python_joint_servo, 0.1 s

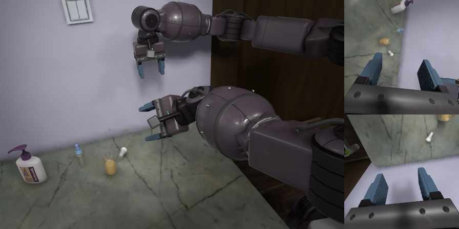R joints 82 70 -48 77 86 -105 104, 716 -402 337, -1 -3 -100, 98 18 -2, 60. L joints 105 28 -86 86 31 -48 -40, 744 -159 285, 75 -45 -48, 10 -64 76, 70. Torso joints 191. Camera 750 436 664, -10 -85 -51, -99 15 -5
right.servo_j([1.439, 1.217, -0.839, 1.345, 1.495, -1.824, 1.822])
right.gripper.move(0.060)
left.servo_j([1.827, 0.487, -1.502, 1.496, 0.540, -0.833, -0.697])
left.gripper.move(0.070)
torso.move(0.191)

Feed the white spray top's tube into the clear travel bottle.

right.servo_j([1.469, 1.131, -0.862, 1.226, 1.436, -1.808, 1.936])
left.servo_j([1.849, 0.419, -1.577, 1.405, 0.347, -0.775, -0.796])
